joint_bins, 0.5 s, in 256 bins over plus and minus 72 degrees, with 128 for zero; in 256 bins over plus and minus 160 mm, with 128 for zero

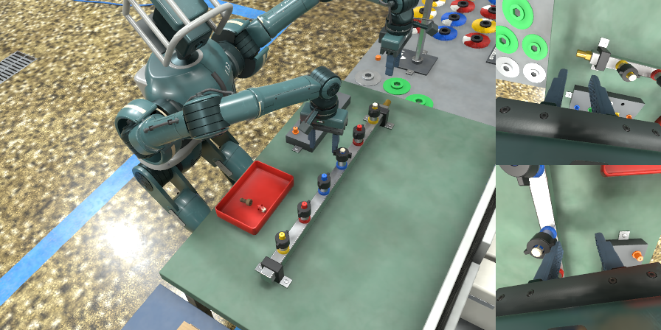R joints 127 3 -114 82 -50 78 -34, 439 34 102, 1 0 -100, -99 -17 -1, 50. L joints 129 50 -115 79 -67 101 -153, 493 344 167, 0 0 -100, 1 -100 0, 34. Torso joints 247. Base. Camera 829 -723 986, -44 50 -74, 82 56 -11

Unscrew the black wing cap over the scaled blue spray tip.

123 131 126 116 125 133 117 116 128 128 128 128 128 128 128 79 128 128 128 128
